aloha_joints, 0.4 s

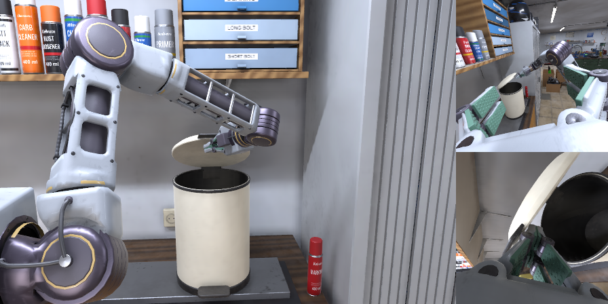R joints 149 -7 126 107 101 87 152, 597 -448 499, 78 51 -36, -30 -19 -93, 0. L joints 68 33 0 127 -73 78 27, 330 101 731, 18 -98 -8, -95 -19 23, 112. Torso joints 506. Camera -425 -439 709, 98 -5 -22, -5 -100 -1
[1.195, 0.570, -0.006, 2.222, -1.268, 1.354, 0.472, 1.00, 2.596, -0.120, 2.195, 1.864, 1.755, 1.526, 2.656, 0.00, 0.506]

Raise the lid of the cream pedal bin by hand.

[1.193, 0.570, -0.005, 2.223, -1.267, 1.354, 0.472, 1.00, 2.552, -0.130, 2.276, 1.722, 1.953, 1.345, 2.774, 0.00, 0.506]
